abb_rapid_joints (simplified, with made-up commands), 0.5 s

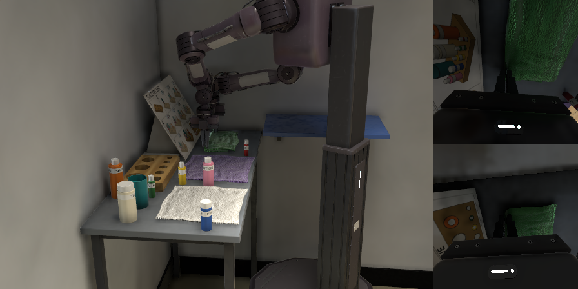R joints 27 -7 -16 53 10 -80 69, 570 -102 27, 2 -4 -100, -88 -48 0, 5. L joints 69 17 -111 71 -58 -11 84, 469 82 28, 0 0 -100, -87 -49 0, 3. Torso joints 870. Base. Camera -766 1599 688, 58 -75 -32, -80 -61 -2
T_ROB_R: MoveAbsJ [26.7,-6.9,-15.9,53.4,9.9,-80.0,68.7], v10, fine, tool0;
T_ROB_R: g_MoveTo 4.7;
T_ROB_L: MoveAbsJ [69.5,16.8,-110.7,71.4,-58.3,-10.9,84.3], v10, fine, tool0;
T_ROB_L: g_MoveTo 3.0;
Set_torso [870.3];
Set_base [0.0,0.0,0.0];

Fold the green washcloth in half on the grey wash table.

T_ROB_R: MoveAbsJ [28.1,-7.5,-15.5,50.6,9.7,-78.6,68.8], v30, fine, tool0;
T_ROB_R: g_MoveTo 25.7;
T_ROB_L: MoveAbsJ [69.0,16.5,-110.9,69.6,-57.7,-10.3,83.2], v20, fine, tool0;
T_ROB_L: g_MoveTo 26.1;
Set_base [-0.1,0.0,0.0];
